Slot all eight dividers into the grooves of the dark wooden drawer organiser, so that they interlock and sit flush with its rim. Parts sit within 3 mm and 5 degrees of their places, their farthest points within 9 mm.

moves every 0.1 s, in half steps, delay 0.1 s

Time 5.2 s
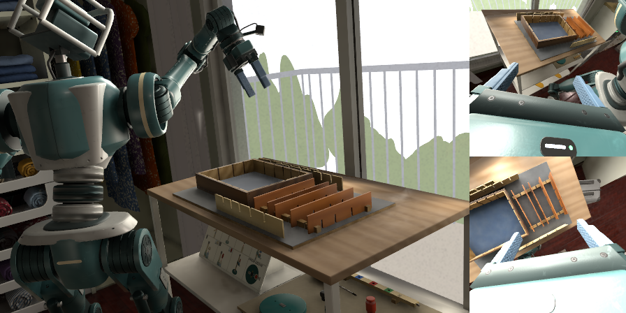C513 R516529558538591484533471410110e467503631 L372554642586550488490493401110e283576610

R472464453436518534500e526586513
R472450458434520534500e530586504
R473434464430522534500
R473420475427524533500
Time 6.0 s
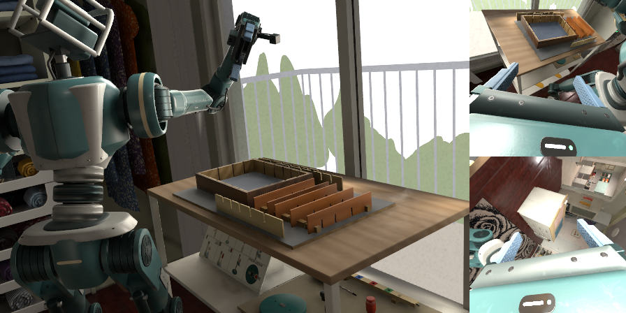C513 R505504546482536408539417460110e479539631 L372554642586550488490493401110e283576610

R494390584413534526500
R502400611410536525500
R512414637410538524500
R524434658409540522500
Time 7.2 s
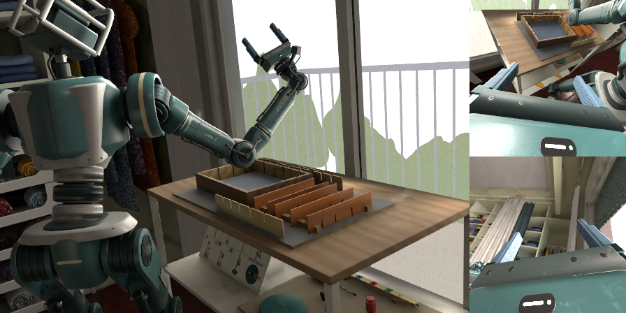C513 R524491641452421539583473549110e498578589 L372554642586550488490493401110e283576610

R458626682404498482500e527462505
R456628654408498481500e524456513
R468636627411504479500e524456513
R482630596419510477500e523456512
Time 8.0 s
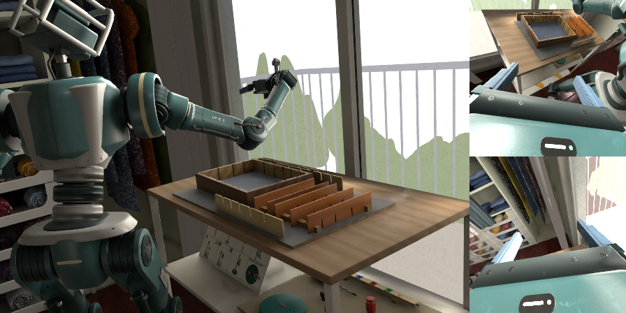C513 R515542694449522583586512549110e507562590 L372554642586550488490493401110e283576610

R472514502482488471500e522448495
R480518494484488474500e518454492
R491524489483490477500e517456490
R497528484483492477500e516460486
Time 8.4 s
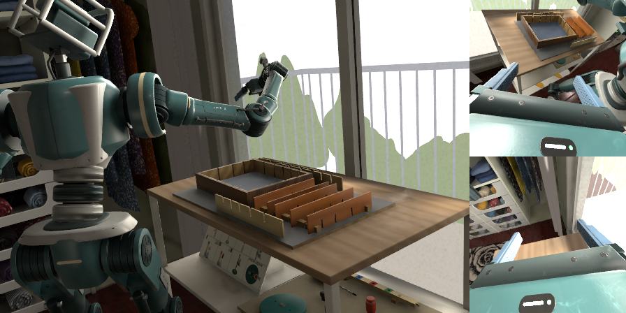C513 R509547695450544575584501555110e512552589 L372554642586550488490493401110e283576610

R506530480482494480500e513464485
R511532475483496481500e512468483
R518536472484498483500e513468481
R521536469482498484500e511470480
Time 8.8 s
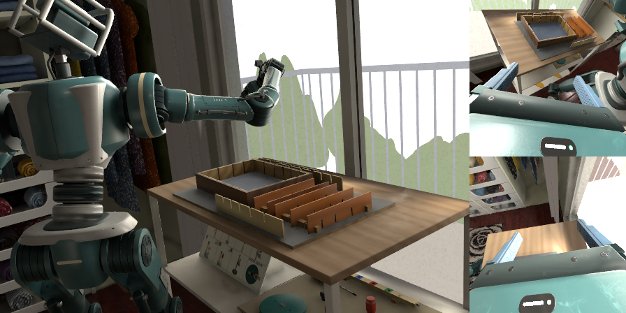C513 R510553691455560566581496559110e515544586 L372554642586550488490493401110e283576610

R526534466483498486500e509472481
R526534466483500488500e508476479
R527536463484502490500e509480481
R527534463485502491500e507484481
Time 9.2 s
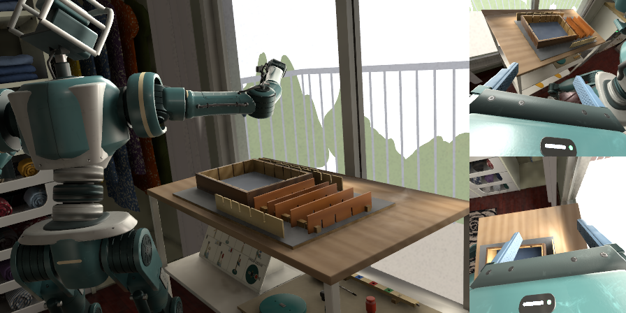C513 R515560685462572558580494560110e517538582 L372554642586550488490493401110e283576610

R529532463486502493500e507482481
R527530463487502495500e505486482
R524528465487502495500e505488482
R522526466489502494500e504488480
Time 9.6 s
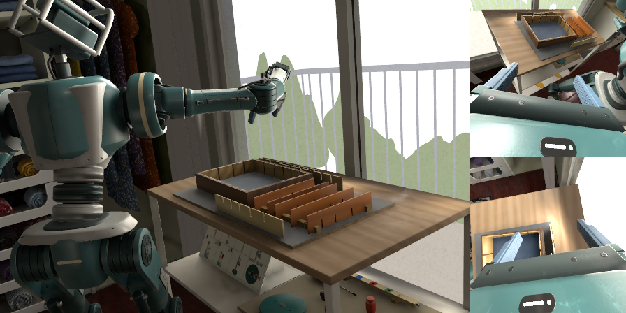C513 R521567677467580550580496560110e518535578 L372554642586550488490493401110e283576610

R521522469489502496500e503490483
R520522471490502498500
R517520475493502499500
R514516478493502499500
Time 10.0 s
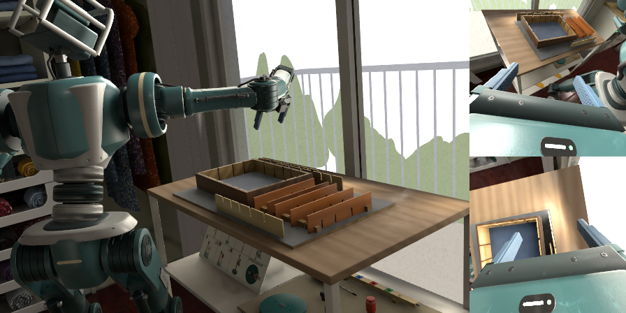C513 R525572671470584544581498559110e519533574 L372554642586550488490493401110e283576610

R511512482495502498500
R509510485496502500500
R506508489
R504504494497500499500
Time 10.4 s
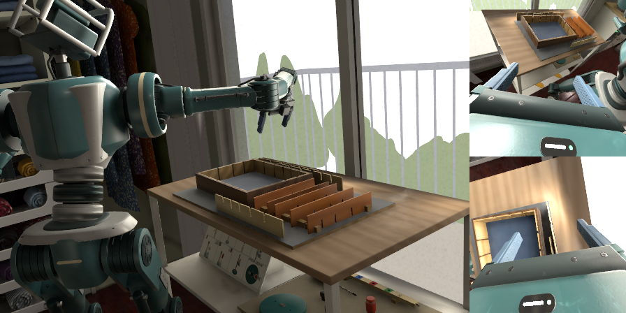C513 R528575667471586541582500558110e519533572 L372554642586550488490493401110e283576610

R501502497
R500500500
hold
hold
R500518500500500500460
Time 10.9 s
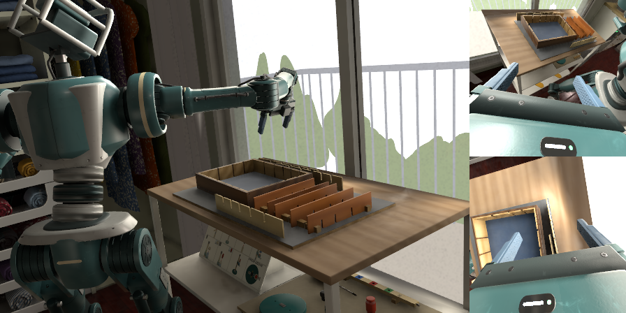C513 R528576666472587540582500558110e519533572 L372554642586550488490493401110e283576610

R498536501500500500460
R498556501500500500460
R499566503500500500460
R499570503500500500460
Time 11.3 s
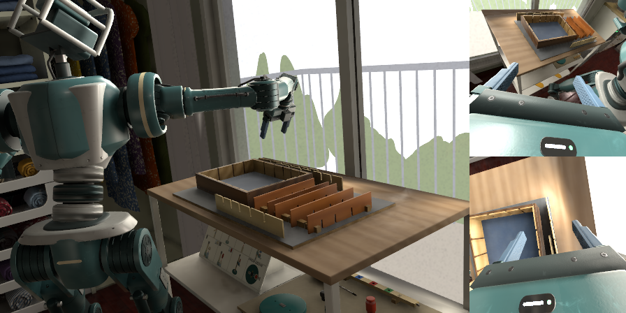C513 R528582666472587540582500558087e519533572 L372554642586550488490493401110e283576610

R499562503500500500460
R500546500500500500460
R500532500500500500461
R500518500
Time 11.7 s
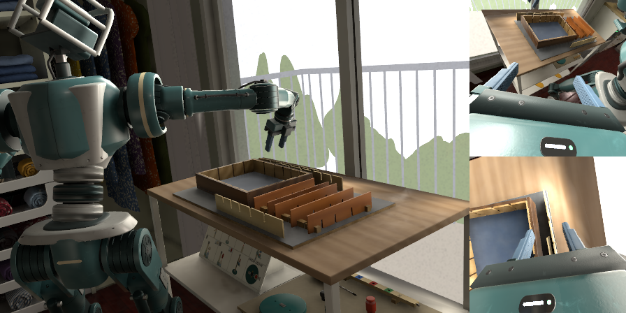C513 R528595666471587540582500557051e519536573 L372554642586550488490493401110e283576610

hold
hold
hold
R501514502
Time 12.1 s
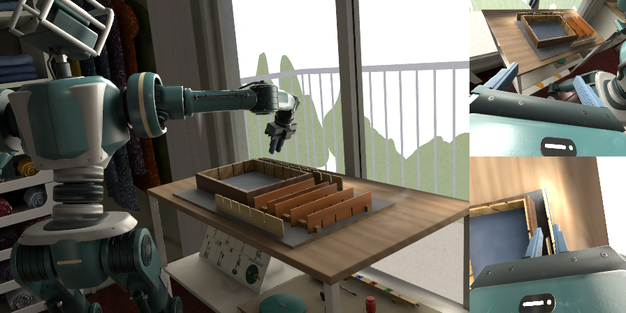C513 R528597666471587540582500557021e519536574 L372554642586550488490493401110e283576610

R502528504
R500536504501502502500
R500536504e499506512
R501536502e499504512
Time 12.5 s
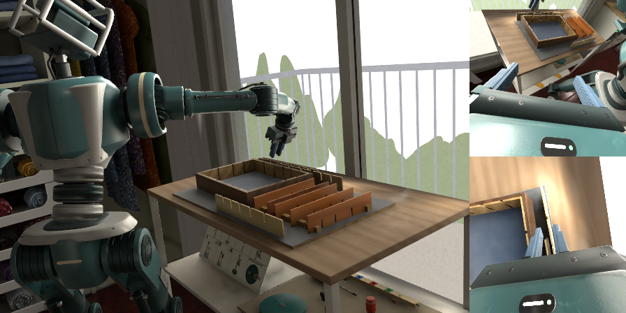C513 R528602667471587541582501557021e518538575 L372554642586550488490493401110e283576610

R500534504
R499530503
R500524500
R501514497
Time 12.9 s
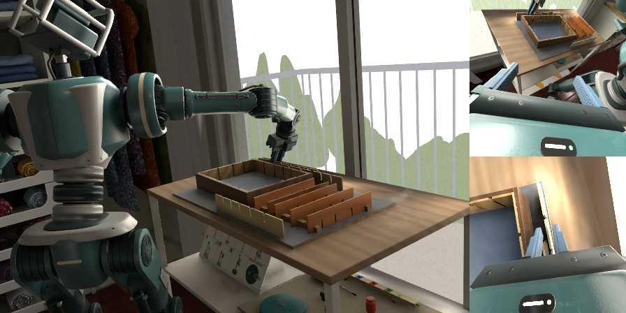C513 R528609668471587541582500557021e518539577 L372554642586550488490493401110e283576610

hold
R500500500
R500498500500500500478
hold
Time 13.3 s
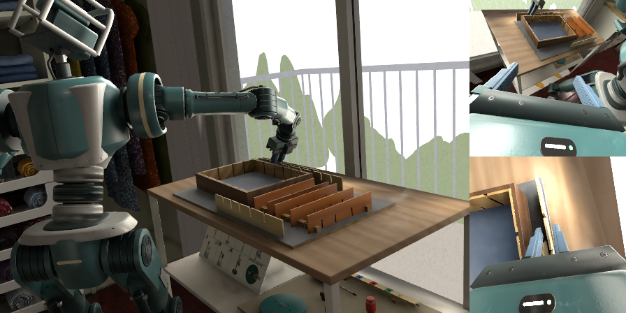C513 R528611667471587541582500557021e518540577 L372554642586550488490493401110e283576610

hold
hold
hold
hold
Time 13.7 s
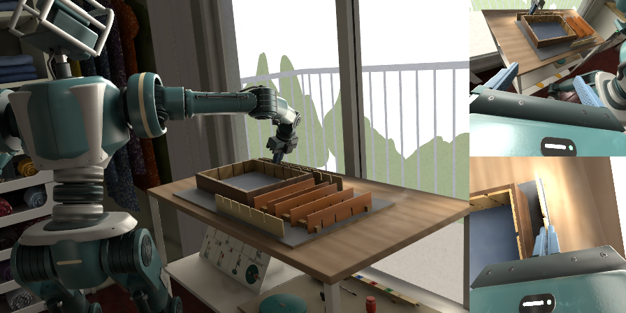C513 R528611667471587541582500557002e518540577 L372554642586550488490493401110e283576610

R500486500
R500470500
R500450500
R498436501
R497422497
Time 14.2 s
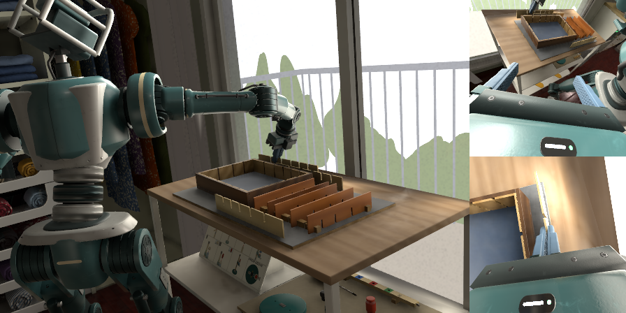C513 R528605667471587541582500557002e518538576 L372554642586550488490493401110e283576610

R489416490
R466430469501502502500
R442456450501504502500
R427482437501504502500
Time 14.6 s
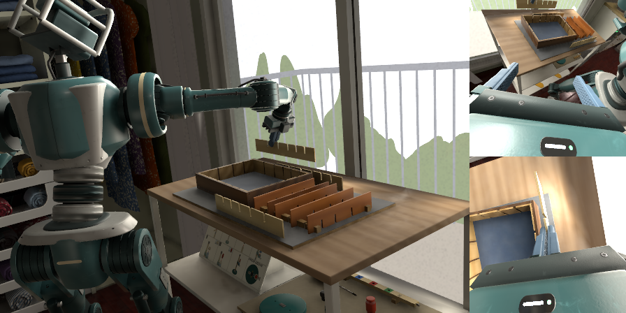C513 R525589665471586542583500556002e519533569 L372554642586550488490493401110e283576610

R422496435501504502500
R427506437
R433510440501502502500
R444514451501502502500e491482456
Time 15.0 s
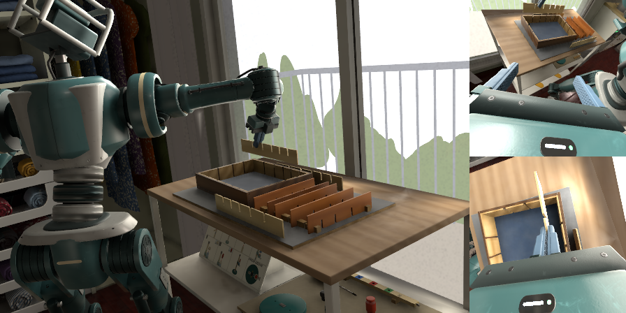C513 R510587651472586543584500554002e519524554 L372554642586550488490493401110e283576610

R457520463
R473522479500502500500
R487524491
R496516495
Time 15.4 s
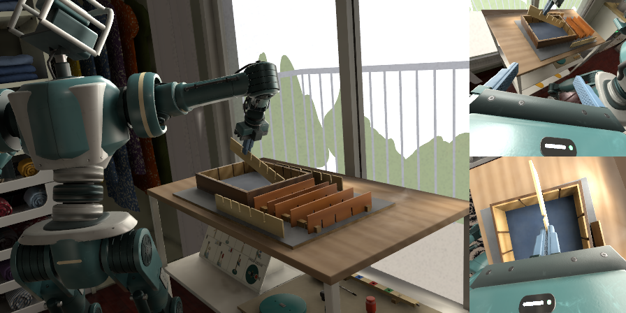C513 R501591643473586544585500552002e517521547 L372554642586550488490493401110e283576610

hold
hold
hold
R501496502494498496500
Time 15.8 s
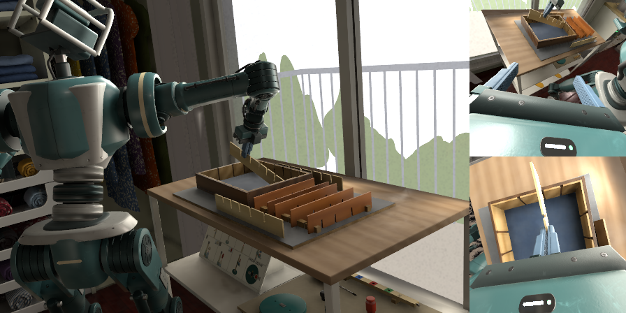C513 R500593643473586544585501552002e517521547 L372554642586550488490493401110e283576610

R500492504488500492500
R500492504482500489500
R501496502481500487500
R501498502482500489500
